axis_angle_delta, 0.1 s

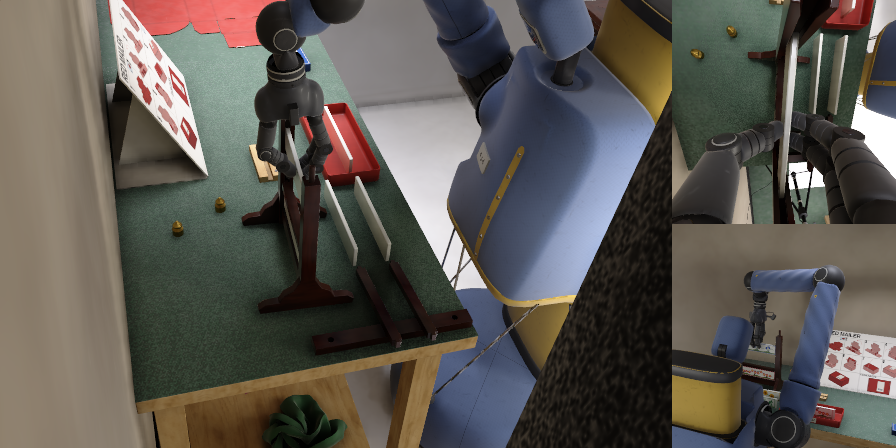R 608 116 230, -11 0 -99, -99 2 11, 2, tips 0 -10 176, 15 14 178, -15 14 178. Base. Camera 830 1099 1010, -22 -71 -67, -97 24 6

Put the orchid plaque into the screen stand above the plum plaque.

position: 0.0 -0.1 -3.6; rotation: 1.00 0.06 -0.03 0.2; gripper: 0.0; thumb: 0.0 2.3 -1.2; index: 0.0 -2.1 -1.0; middle: 0.0 -2.1 -1.0
base: 0.0 0.0 0.0
